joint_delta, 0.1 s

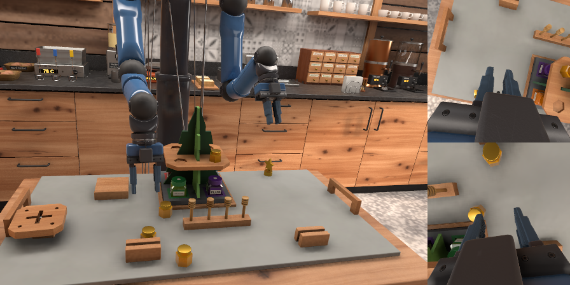R joints -5 34 56 0 -75 1, 686 -158 107, 25 2 -97, 7 -100 0, 52. L joints 6 6 123 0 -97 -3, 536 262 262, 52 5 -85, 6 -100 -2, 20. Torso joints 754. Base. Camera 1495 -185 541, -91 24 -34, 22 97 8

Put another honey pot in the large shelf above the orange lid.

R500510478500509500500 L500505490500503500500 B512501500
